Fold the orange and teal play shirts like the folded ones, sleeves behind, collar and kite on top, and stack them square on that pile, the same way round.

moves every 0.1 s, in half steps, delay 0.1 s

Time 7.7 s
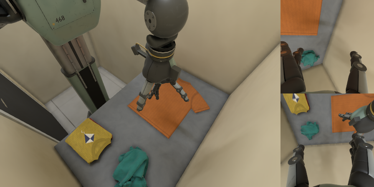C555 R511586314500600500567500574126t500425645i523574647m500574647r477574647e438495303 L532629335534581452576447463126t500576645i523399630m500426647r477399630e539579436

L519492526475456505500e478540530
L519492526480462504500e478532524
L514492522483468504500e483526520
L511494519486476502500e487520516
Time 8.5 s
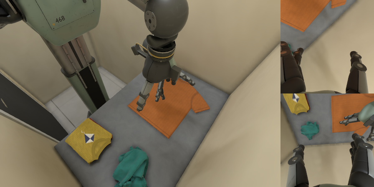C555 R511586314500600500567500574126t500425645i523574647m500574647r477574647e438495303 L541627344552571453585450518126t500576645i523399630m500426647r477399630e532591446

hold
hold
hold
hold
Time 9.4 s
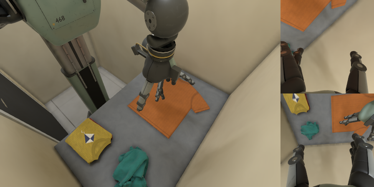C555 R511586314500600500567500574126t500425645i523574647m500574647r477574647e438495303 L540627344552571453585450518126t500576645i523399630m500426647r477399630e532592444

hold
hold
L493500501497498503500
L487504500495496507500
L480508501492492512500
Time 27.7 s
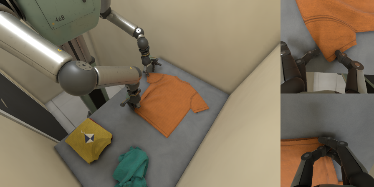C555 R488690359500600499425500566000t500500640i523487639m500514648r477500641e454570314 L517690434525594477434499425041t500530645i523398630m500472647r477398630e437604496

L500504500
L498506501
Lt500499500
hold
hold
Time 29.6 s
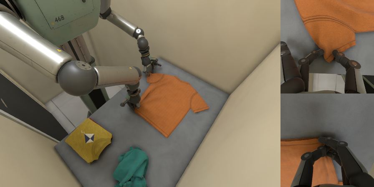C555 R488690359500600500425500566000t500500640i523487639m500514648r477500641e454570314 L517691434525594476433498426021t500523646i523398630m500484647r477398630e438604496

L500504506t500493499m500506500
Lt500498499m500506500
Lm500506500
Lm500506499
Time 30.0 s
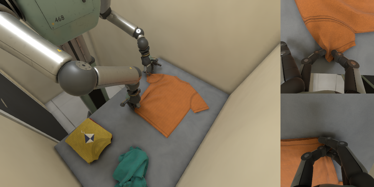C555 R488690359500600500425500566000t500500640i523487639m500514648r477500641e454570314 L517691434525594476433498425012t500520645i523398630m500491647r477398630e438604496

Lm500506500
L497504503m500506500
Lm500505500
L497506503t500494499m500506497
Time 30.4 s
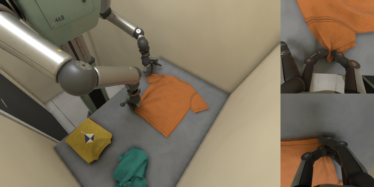C555 R488690359500600499425500566000t500500640i523487639m500514648r477500641e454570314 L517691434525594476433499425007t500521645i523398630m500497647r477398630e438604496

Lt500489497i500503503m500513493r500503503
Lt500485495i500507506m500517489r500507506
L498504504i500508506m500515491r500508506
Li500507506r500507506
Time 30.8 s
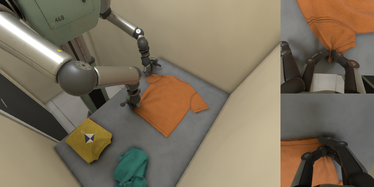C555 R488690359500600500425500566000t500500640i523487639m500514648r477500641e454570314 L517691434525594476433499425000t500518644i523402633m500501645r477402633e438604496

Li500506505r500506505
Li500507504r500507504
L498506504i500505503r500505503
hold
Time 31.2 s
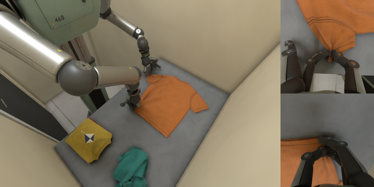C555 R488690359500600500425500566000t500500640i523487639m500514648r477500641e454570314 L517691434525594476433499425000t500518644i523411640m500501645r477411640e437604496

L497504503
hold
hold
L496506501
hold
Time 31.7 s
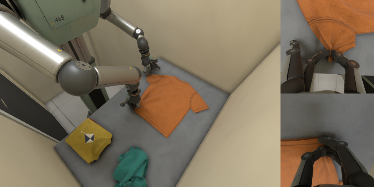C555 R488690359500600499425500566000t500500640i523487639m500514648r477500641e454570314 L517691434525594477433499425000t500518644i523416643m500501645r477413641e437604496

hold
hold
L497504503
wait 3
L496506501
Lr500498499
hold
hold
R494502502 L498496501499500498500
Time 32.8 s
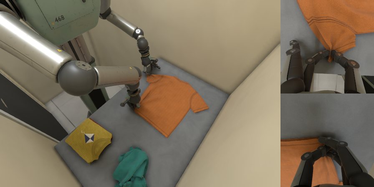C555 R488690359500600499425500566000t500500640i523487639m500514648r477500641e454570314 L517691434525594477433499425000t500518644i523416643m500501645r477412641e437604496

R493498504e492510494 L500488500497500497500
R494494502m500474489e488512489 L505478496496500495500t500490496m500513493
R494492500r500498499e489508491 L506472495495500494500t500493498m500507496
R499490496t500518488 L508472493495500491500t500495498m500505497
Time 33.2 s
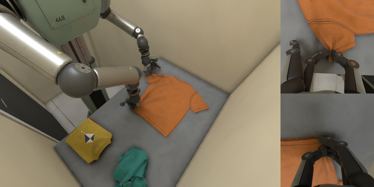C555 R488689360500600500425500566000t500502639i523487639m500515649r477499641e453571313 L518689433527593475433499425000t500518644i523416643m500501645r477411640e436604496

R500490497 L509472492495500491500i500494496r500499499
R500488497502500499500m500472488 L512470490493500492500
R500488497503500500500i500499500r500498500 L515468487493500492500
R502488496 L518468484492500491500
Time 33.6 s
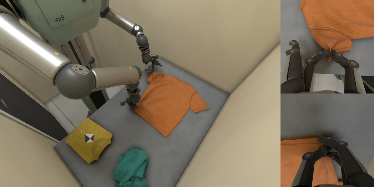C555 R488687359500600500425500566000t500503639i523487639m500515649r477499640e453571312 L520683432532590471433500425000t500518644i523415643m500500645r477413641e435602497

R502490493501500502500m500471488 L521470482492500491500
R502490493503500503500t500518487r500498499 L524470479492500491500
R503490495503500503500 L527470477492500491500
R505490493503500503500i500499499 L530470474492500491500
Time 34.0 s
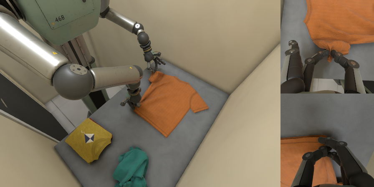C555 R489685358498600502425498566000t500504639i523486639m500516649r477498641e452569310 L525676428538586466433500425000t500518644i523414642m500500645r477414642e435603497

R506490492t500517488m500470487 L533470471493500492500
R506492492501500502500 L535472470493500492500
R506492492503500503500 L535474470493500492500
R506492492 L534476468493500492500
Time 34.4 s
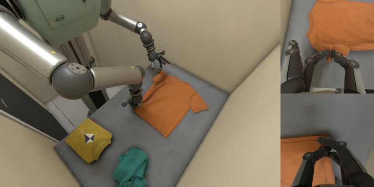C555 R491683356497600503425496566000t500504639i523485638m500516650r477497640e453568310 L533670421543582462433500425000t500518644i523414642m500500645r477414642e439606494

R506494492501500502500 L532478470493500492500
R505494493 L530480474495500494500e532516491
R503494495501500502500 L526484478496500495500e530512492
L517490486
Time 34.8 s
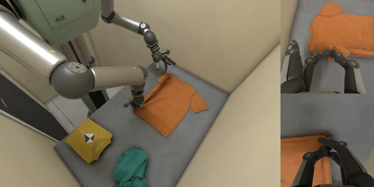C555 R492682355495600504425493566000t500504639i523485638m500516650r477497640e453567310 L541666415547578458433500425000t500518644i523414642m500500645r477414642e445610492

R499498498
hold
hold
hold
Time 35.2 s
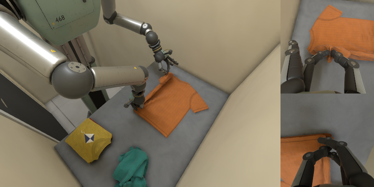C555 R493682354494600505425493566000t500504639i523485638m500516650r477497640e453567310 L544665413547577457433500425000t500518644i523414642m500500645r477414642e447610491

L497498500
hold
hold
R497500500
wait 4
R503498495 L508504491501500502500
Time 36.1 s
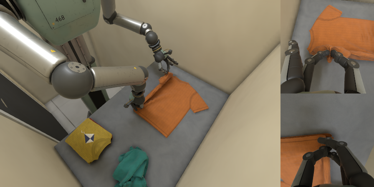C555 R493682354494600505425493566000t500504639i523485638m500516650r477497640e453567310 L543665413547577457433500425000t500518644i523414642m500500645r477414642e447610491

R508498491501500502500 L520510480504500505500
R511500488503500503500 L528514474508500506500
R512502487504500502500 L530516474508500506500
R512502487504502502500 L531520471507500508500
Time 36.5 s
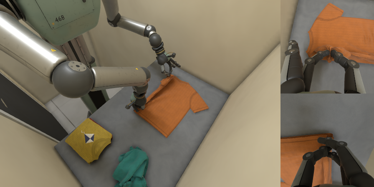C555 R495682352493600506425491566000t500504639i523485638m500516650r477497640e453567310 L548668409545580460433500425000t500518644i523414642m500500645r477414642e454614488

R511500485503502503500 L531522468508500509500
R511502485504500505500 L534522468508500509500
R512504487504500505500 L534524468509500511500
R512504487503500503500 L534526468512500511500
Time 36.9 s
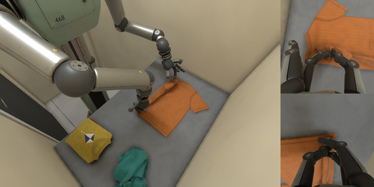C555 R498683349490599509426487566000t500504639i523485638m500516650r477497640e454567311 L556673402539585465433500425000t500518644i523414642m500500645r477414642e466618480

R511504488503500503500 L532526470512500511500
R509506489 L531526471509500511500
R509508489501500502500 L528528471509500511500t500495499
R508508491501500502500 L526526475509500511500
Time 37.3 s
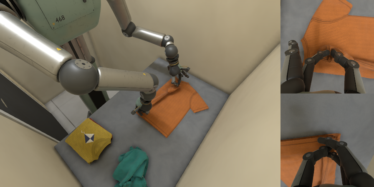C555 R501684347488599511427484566000t500504639i523485638m500516650r477497640e455568314 L563680396531591472433500425000t500518644i523414642m500500645r477414642e479621468

R506508492504500502500 L523524478509500511500
R505508493 L520522480509498508500
R503508495501500502500 L515520484508500506500e541492470
R500504497 L506510492504500505500
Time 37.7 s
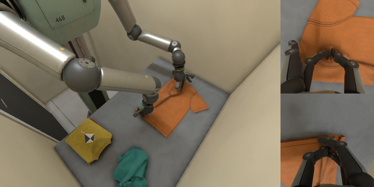C555 R503687345487598513427482566000t500504639i523485638m500516650r477497640e456570317 L568686391524595478433500425000t500517645i523414642m500500645r477414642e488621458

L502500499
hold
hold
hold
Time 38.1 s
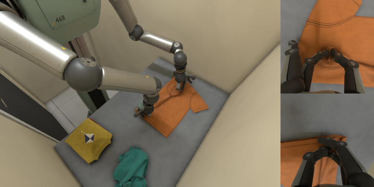C555 R503687345486598513427481566000t500504639i523485638m500516650r477497640e456571318 L569687390523595479434500425000t500517645i523414642m500500645r477414642e491620456

hold
L499498498
R499498498
hold
hold
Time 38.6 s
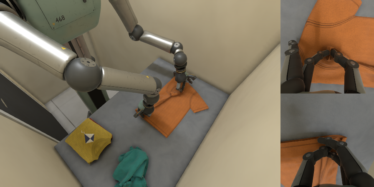C555 R504687345486598513427481566000t500504639i523485638m500516650r477497640e456571318 L569687390523595479434500425000t500517645i523414642m500500645r477414642e491620456

hold
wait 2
R494496502 L491488508497500497500
R493494504 L483478514496500495500
R490490503499500498500 L476474518495500494500
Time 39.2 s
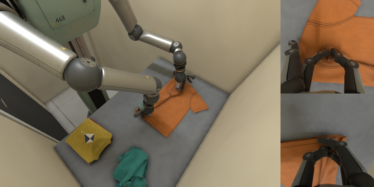C555 R503687345486598513427481566000t500504639i523485638m500516650r477497640e456570318 L568686391524595478433500425000t500517645i523414642m500500645r477414642e490621457

R490490503 L474472519493500492500
R493490504499500498500 L473472521493500492500
R494490505499500498500 L474472522493500492500
R494490505499500498500 L471474522492500491500
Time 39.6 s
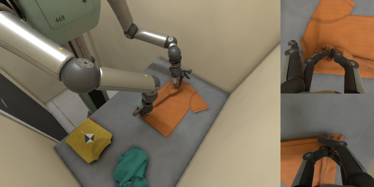C555 R502685346487599512427483566000t500504639i523485638m500516650r477497640e456569316 L563680395529592474434500425000t500517645i523414642m500500645r477414642e483621463

R491490505499500498500 L470474523492500491500e464494547
R493488504497500497500 L468474525492500491500
R493488504 L467474526492500491500
R493488504499498498500 L464478528492500491500
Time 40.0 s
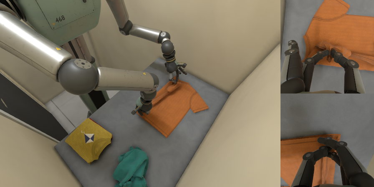C555 R501683347489599510426485566000t500504639i523485638m500516650r477497640e455568314 L558674400535588469434500425000t500517645i523414642m500500645r477414642e474620473

R493488504499498498500 L462480530492500491500
R493488504497500497500 L458480534491500489500
R493486501 L453482538491500489500e434472552
R494486502499500498500 L452484539492500491500
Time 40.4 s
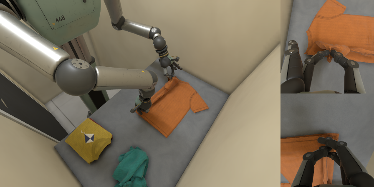C555 R500681348490599509426487566000t500504639i523485638m500516650r477497640e455566312 L549670407541583463434500425000t500517645i523414642m500500645r477414642e461617483

R494486502499500498500 L456484538492500491500
R496490501497500497500 L464488528491500489500
R497492500 L476494518492500491500
R500496497 L493500504499500498500
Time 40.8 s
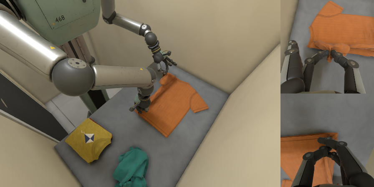C555 R500678348492599507426489566000t500504639i523485638m500516650r477497640e454565310 L541667415547578458434500425000t500517645i523414642m500500645r477414642e446610491

R505500493 L508504493505500503500
R511504488 L521510482508500506500
R515506484 L527516477507500508500
R517506483 L530520474507500508500
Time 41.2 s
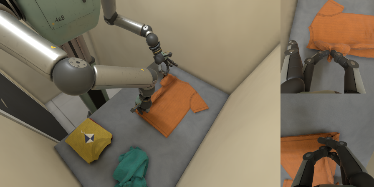C555 R502679346492599507426489566000t500504639i523485638m500516650r477497640e455565311 L544669412545580461434501425000t500517645i523414642m500500645r477414642e449612490

R515506484 L530520474507500508500
R515506484 L529518475507500508500
R514506485500500497500 L524518476507500508500
R511506488 L521520479507500508500
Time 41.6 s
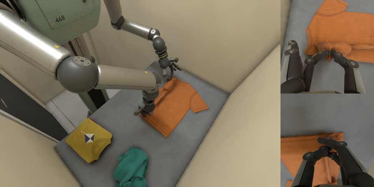C555 R506681343492599507426489566000t500504639i523485638m500516650r477497640e456566314 L551674407540585465434500425000t500517645i523414642m500500645r477414642e460616484

R510508487499500498500 L521518482507500508500
R509508489 L521518482508500506500
R508508491 L520518483508500506500e545508472
R506508492499500498500 L517518483505500506500e540506473
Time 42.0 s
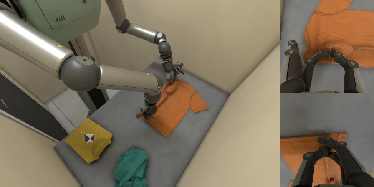C555 R509683340493599507426490566000t500504639i523485638m500516650r477497640e457567316 L556679403535588469433500425000t500517645i523414642m500500645r477414642e469619477

R506508492 L515518484505500506500
R506508492 L515518484505500506500
R506508492 L514516485505500506500
R505508493 L512516487505500506500
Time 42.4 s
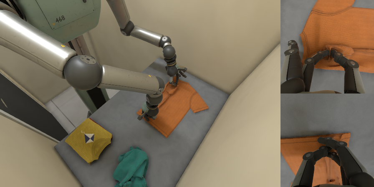C555 R511685338493600506426491566000t500504639i523485638m500516650r477497640e457568318 L560683400531591473433500425000t500517645i523414642m500500645r477414642e476621471

R503508495 L511514488504500505500
R500504497499500498500 L505506493
Lr500496497
L496498501
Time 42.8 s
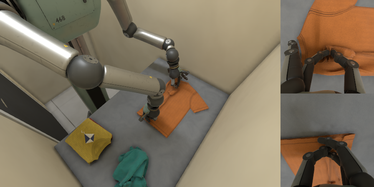C555 R512687337493600506425491566000t500504639i523485638m500516650r477497640e458570321 L562686398528593475433500425000t500517645i523413642m500500645r477414642e481621467

hold
hold
hold
Rt500513491i500503502m500473489r500502501 L500500500t500497498i500496497m500503498r500494496
Rt500495500i500519507m500488494r500513504 Lt500504500i500489492m500491501
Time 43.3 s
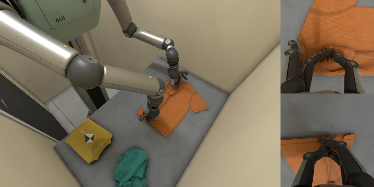C555 R512686337493600506425491566000t500504639i523485638m500516650r477497640e458570320 L562686398528593475433500425000t500517645i523413642m500500645r477415642e481621467

Rt500474506i500536509m500506497r500522506 L500498497t500511501i500490493m500477502r500488491
Rt500469506i500538507m500512497r500528506 L500498497t500513501i500485488m500473502r500483487
Rt500465505m500515497 L500498497i500490492r500486489
Rt500480502i500514500m500510499r500513501 L500498497i500493494r500489491
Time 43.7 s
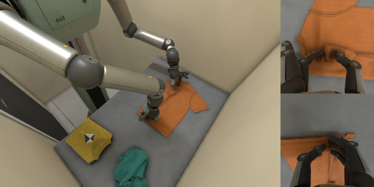C555 R512686337493600506425491566020t500484644i523519647m500522647r477519646e458570320 L563687397528593475433500425030t500526645i523403634m500479647r477405635e481621466

Rt500491501m500504500 L502498496r500496496
Rt500498500 L502498496r500497497
L502498496
Rm500499500 L500498497i500499499
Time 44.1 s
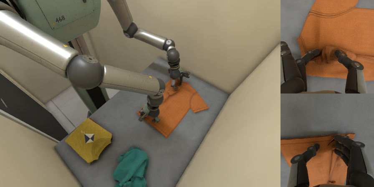C555 R512686337493600506425491566041t500470645i523527647m500529646r477528646e458570320 L563687397528593475433500425041t500530645i523398630m500472647r477398630e482621466

L500498497
R499498498 L502498496
L503498495
R499498498 L503498495
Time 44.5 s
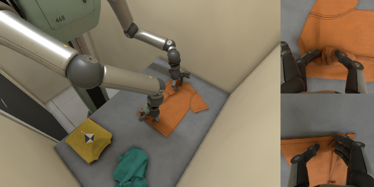C555 R512686337493600506426491566040t500470645i523528647m500528646r477528646e458570321 L564687396528593475433500425041t500530645i523399630m500471647r477397629e483621465

R499498498 L503498495i500498498
R500498497 L503496495
R500498497 L503496495
R500496497499500498500 L503494495
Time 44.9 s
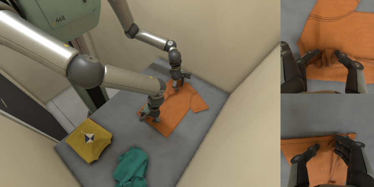C555 R513686337493600506425491566040t500470645i523528647m500528646r477528646e458570321 L566687395528593475433500425041t500530645i523399631m500471647r477397629e484621464

R500490497497500497500e496502495 L503490495499500498500
R502484496496500495500 L503486495
R500478494496500495500 L505478496497500497500
R500474494498500494500 L506472495
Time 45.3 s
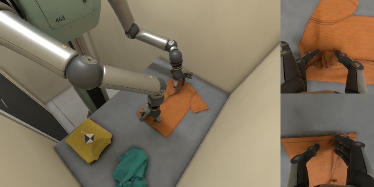C555 R514684336496600504425494566040t500470645i523528647m500528646r477528646e457570320 L567685393529592474433500425041t500530645i523399631m500471647r477397629e485621463

R500470494 L505470493
R502468493497500497500 L505466493499500498500
R505464493496500495500 L506464495497500497500e511498491
R505464493496500495500 L506464495
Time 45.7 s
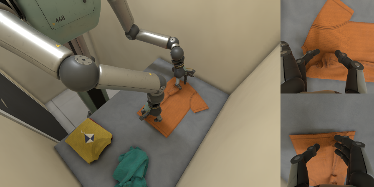C555 R515678334499600502425498566040t500470645i523528647m500528646r477528646e457565315 L569678392530591473433500425041t500530645i523399631m500471647r477397629e485622461

R502478496 L503476497
hold
hold
R496498501
hold
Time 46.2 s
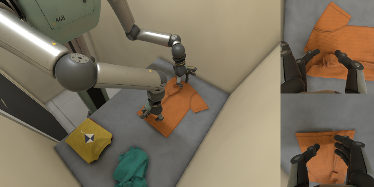C555 R516674334500600500425500566040t500470645i523528647m500528646r477528646e456562313 L570675391531591472433500425041t500530645i523399631m500471647r477397629e486622459

L493498501t500497500i500498498m500503500
L477502510t500494500m500506500
L460504521
L453508528503498500500t500494500i500498498m500505500
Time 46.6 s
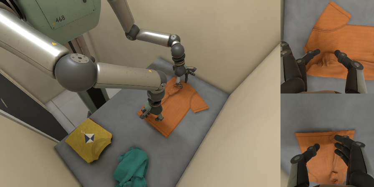C555 R516674334500600500425500566040t500470645i523528647m500528646r477528646e456562313 L568675392531591472433500425037t500528645i523399631m500474647r477397629e484622460

L454508526t500495499i500499499m500506498r500501501
L459510522503500503500t500498500i500498498m500502500r500500501
L462512520i500497497
L467514517501500502500e482496526
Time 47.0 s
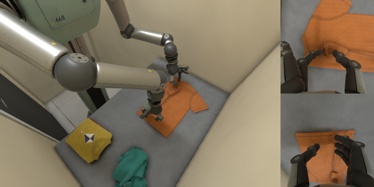C555 R515674334500600500425500566040t500470645i523528647m500528646r477528646e456562313 L559677398530592474434501425025t500523645i523400632m500480646r477397629e476622465

L469514516503500500500i500496496
L472516516r500499499
L478516514501500502500
L479520513
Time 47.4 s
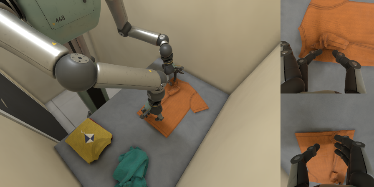C555 R516674334500600500425500566040t500470645i523528647m500528646r477528646e456562313 L552681402530592475434501425026t500523645i523400631m500479647r477399630e471621471

L481524511
L484526509
L485522507
L490516503
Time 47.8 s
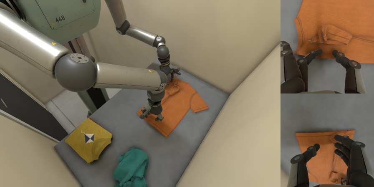C555 R516674334500600500425500566040t500470645i523528647m500528646r477528646e456562313 L549686404529593476434501425026t500523645i523400631m500479647r477399630e469620475

R497498500 L496510501
L505504493
L512502487
L520500480
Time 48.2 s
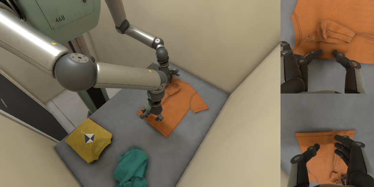C555 R516674334500600500425500566040t500470645i523528647m500528646r477528646e456562313 L548689404529593476434501425026t500523645i523400631m500479647r477399630e469620476

L523498478
L523498478
L521498479e531502481
L521496479
